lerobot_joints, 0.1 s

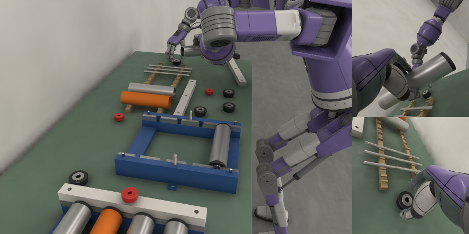R joints 120 54 -108 78 -58 42 133, 598 -254 835, 1 1 -100, 59 81 1, 57, tips 15 10 124, 24 82 125, 7 83 125, -10 40 66. L joints 128 31 -128 126 134 46 -50, 453 -101 938, 41 -64 -65, -31 57 -76, 42, tips 15 -17 125, 21 -73 126, 4 -73 125, -12 -73 121. Torso joints 366. Base. Camera 299 1169 1345, 18 -84 -51, -98 -21 1
{"right_j1.pos": 120.3, "right_j2.pos": 54.2, "right_j3.pos": -108.0, "right_j4.pos": 77.7, "right_j5.pos": -58.1, "right_j6.pos": 41.6, "right_j7.pos": 132.7, "right_grip.pos": 60, "right_thumb_x.pos": 15.0, "right_thumb_y.pos": 10.4, "right_thumb_z.pos": 124.4, "right_index_x.pos": 24.1, "right_index_y.pos": 82.4, "right_index_z.pos": 125.3, "right_middle_x.pos": 6.6, "right_middle_y.pos": 83.0, "right_middle_z.pos": 125.3, "right_ring_x.pos": -10.0, "right_ring_y.pos": 40.1, "right_ring_z.pos": 65.8, "left_j1.pos": 127.6, "left_j2.pos": 31.0, "left_j3.pos": -128.2, "left_j4.pos": 125.7, "left_j5.pos": 133.7, "left_j6.pos": 45.9, "left_j7.pos": -50.3, "left_grip.pos": 43, "left_thumb_x.pos": 15.3, "left_thumb_y.pos": -16.5, "left_thumb_z.pos": 124.5, "left_index_x.pos": 20.8, "left_index_y.pos": -73.0, "left_index_z.pos": 125.5, "left_middle_x.pos": 3.9, "left_middle_y.pos": -73.4, "left_middle_z.pos": 125.5, "left_ring_x.pos": -12.5, "left_ring_y.pos": -73.2, "left_ring_z.pos": 121.3, "t1.pos": 366.1, "forward.pos": 0.0, "left.pos": 0.0, "turn_left.pos": 0.0}

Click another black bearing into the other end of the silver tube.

{"right_j1.pos": 119.2, "right_j2.pos": 53.9, "right_j3.pos": -107.9, "right_j4.pos": 77.2, "right_j5.pos": -57.9, "right_j6.pos": 40.9, "right_j7.pos": 131.9, "right_grip.pos": 48, "right_thumb_x.pos": 15.0, "right_thumb_y.pos": 20.4, "right_thumb_z.pos": 123.4, "right_index_x.pos": 23.1, "right_index_y.pos": 77.4, "right_index_z.pos": 125.3, "right_middle_x.pos": 6.6, "right_middle_y.pos": 78.0, "right_middle_z.pos": 124.3, "right_ring_x.pos": -10.0, "right_ring_y.pos": 40.1, "right_ring_z.pos": 63.8, "left_j1.pos": 127.7, "left_j2.pos": 31.0, "left_j3.pos": -128.2, "left_j4.pos": 125.8, "left_j5.pos": 133.7, "left_j6.pos": 45.9, "left_j7.pos": -50.3, "left_grip.pos": 28, "left_thumb_x.pos": 15.5, "left_thumb_y.pos": -41.5, "left_thumb_z.pos": 118.6, "left_index_x.pos": 21.0, "left_index_y.pos": -60.8, "left_index_z.pos": 123.3, "left_middle_x.pos": 4.6, "left_middle_y.pos": -66.8, "left_middle_z.pos": 123.3, "left_ring_x.pos": -12.3, "left_ring_y.pos": -69.9, "left_ring_z.pos": 120.8, "t1.pos": 366.1, "forward.pos": 0.0, "left.pos": 0.2, "turn_left.pos": 0.0}
